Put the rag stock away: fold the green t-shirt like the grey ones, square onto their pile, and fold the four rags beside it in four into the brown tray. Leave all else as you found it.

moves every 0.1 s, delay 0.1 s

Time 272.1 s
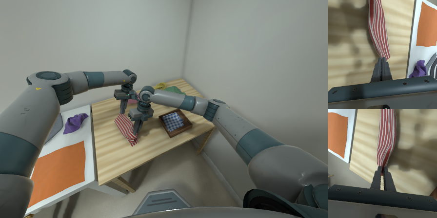C547 R460648335466590474571543555009e565599335 L429648375466590474429457444002e406559326

R518522512 L519522513
R519521513 L519521513
R518519512 L518520512
R517518512 L516517511
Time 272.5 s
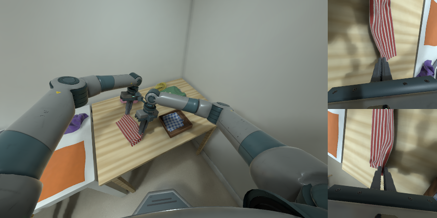C547 R466656340466591474572543555009e570602333 L435656380466590474429457444002e417565328

R514515510 L514515509
R511512508 L512511507
R508508505 L508509505
R506506503 L505505503
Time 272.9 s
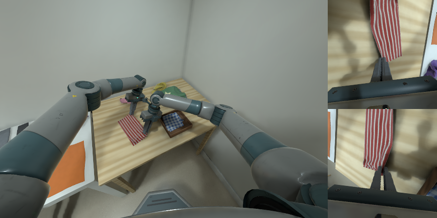C547 R471661344466590474571543555009e573604332 L440661384466590474429457444002e426571330

L503502501
hold
hold
R500499500
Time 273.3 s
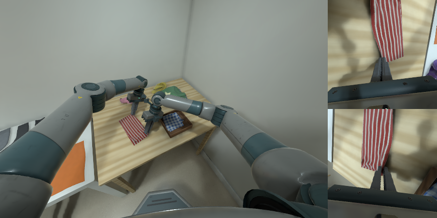C547 R473663345466591474572542555009e574605331 L442663385466591474429458444002e429572330

hold
hold
R500499499
hold
R499499498 L499499498
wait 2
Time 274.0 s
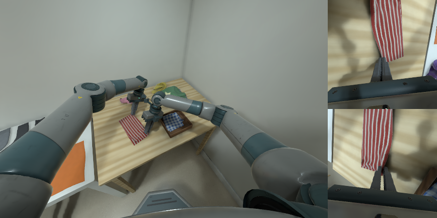C547 R473663345466591474572542555009e574604331 L441663385466591474429458444002e429572330

L499499498
hold
hold
R500499499500500500515 L500499498500500500518
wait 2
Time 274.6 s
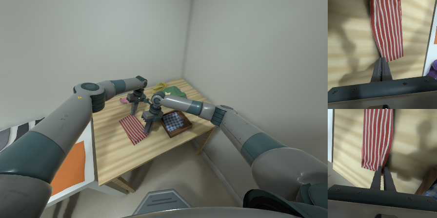C547 R472663345466591474572542555012e574605331 L441663385466591474429458444011e429572330

hold
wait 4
R503498501 L503497501
R506495504 L506495503
R510491507 L510490506
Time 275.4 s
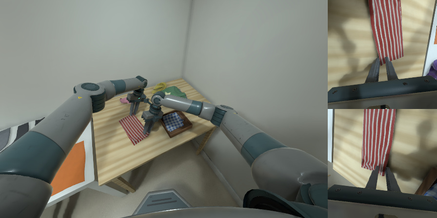C547 R473663345466591474572542555024e574605331 L441663385466591474429458444020e429572330

R512485509501500499500 L511485506501500499500
R512475508504498495500 L507474504504498495500
R510466507507495491500e493468517 L501466499507495491500
R506465505510492489500 L494464495510492488500
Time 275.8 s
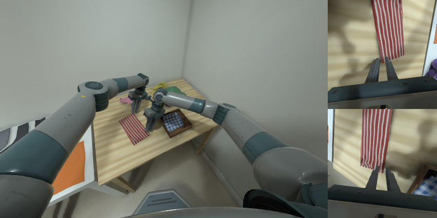C547 R476659348468591475572541556024e576601332 L445659387468591475428459443020e431570330

R502470504511489489500 L492470492511489487500
R500479503510487491500 L491478490510487487500
R499486503509486493500 L491485488509486488500
R499492503508485495500 L490491484508485489500
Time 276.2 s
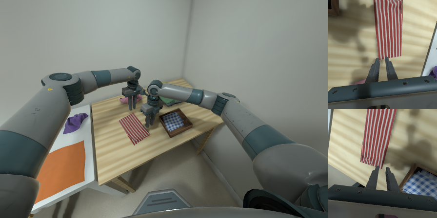C547 R478648350481597484569525568024e572590338 L443648386483597484431477432020e410560327

R497493504508485497500 L488493481507484490500e451494479
R496494505508484498500 L486494478506482491500
R494495505507482499500 L484494475506481492500
R493496505507480499500 L483495472505480492500
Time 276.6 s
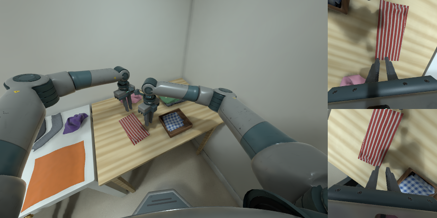C547 R477646351488599490556515581024e568585340 L439646381497600492443491418020e392557320

R492497506507479500500 L481496469503479493500
R491497506508479500500 L481497468502478494500
R491497505507480501500 L481498468501479495500
R492498504506482501500 L483498471500481497500
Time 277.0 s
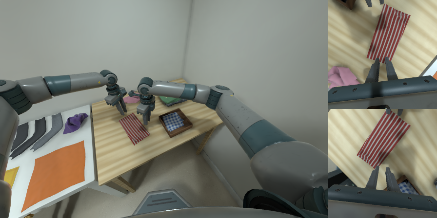C547 R474645354491599496535507593024e564583341 L433645371506600497464500407020e376557309

R493498503505485501500 L485498475499484498500
R494499502504488501500 L490499481499488499500
R496499502503492501500 L493499487499492499500
L497499492
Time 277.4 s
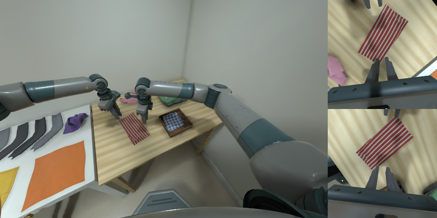C547 R471645355490600500517501599024e562581342 L427644363510600499484501401020e366557301

L499499496
hold
hold
hold
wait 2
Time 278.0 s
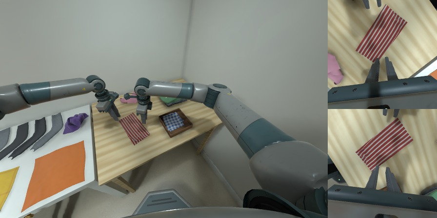C547 R471645356490599501513500599024e562581342 L426645361510599499487500401020e364557299

R502499499 L502499500
hold
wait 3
R500499500500498500516 L502499497500498500520
R500499501500496501500 L503499496500497500500
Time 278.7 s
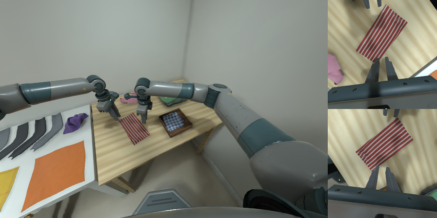C547 R471645356490599501513500599024e562581342 L426645361510599499487500401020e365557299

R499499503500494502500 L504499494500494500500
R498499506500492503500 L505499492500492499500
R497499508499489503500 L506499490501488499500
R495500509499486504500 L507499488501486499500
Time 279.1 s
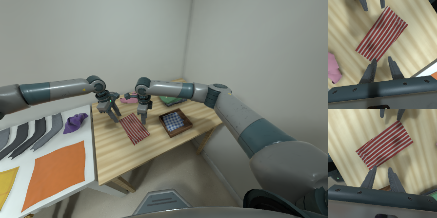C547 R470645357488599501507500600040e562581342 L427645360511599499493500400040e364557299

R494500510499483505500 L508500486500484499500
R493501510499482505500 L509501486500483499500
R494501510500482505500 L509502487500482499500e497499497
R493502509500482505500e495500500 L509502488500482499500e499500497
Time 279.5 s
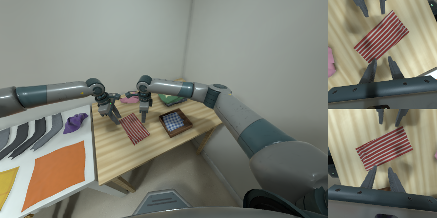C547 R468645361484599496489502599040e562582342 L429645356512599502511501401040e362557297

R494503509500482505500 L509502488500482499500
R494503508499482505500 L510502490500482499500
R493504507499482505500 L510504490500482499500
R493505506499482505500 L510506492500482499500
